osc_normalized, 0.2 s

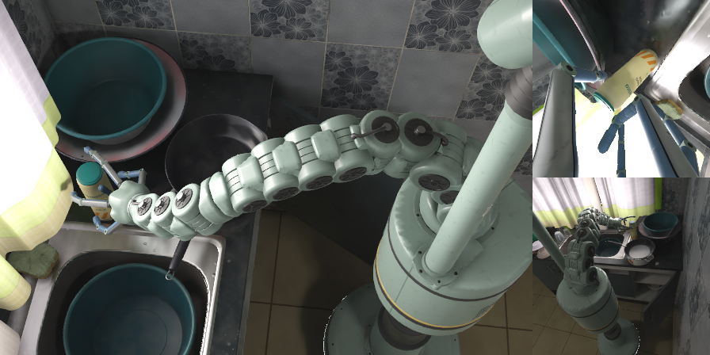R 601 516 1072, 77 13 -62, -18 98 -1, 113, tips 0 -53 191, -37 12 116, 39 54 191, -39 54 192, -99 -32 190. Camera -198 647 2446, 38 -28 -88, -62 -78 -2

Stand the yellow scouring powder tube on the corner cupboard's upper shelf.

[-0.012, 0.012, -0.089, -0.008, -0.148, -0.081, -0.23, 0.000, 0.000, 0.000, 0.000, 0.000, 0.000, 0.000, 0.000, 0.000, 0.000, 0.000, 0.000, 0.000, 0.000, 0.000]
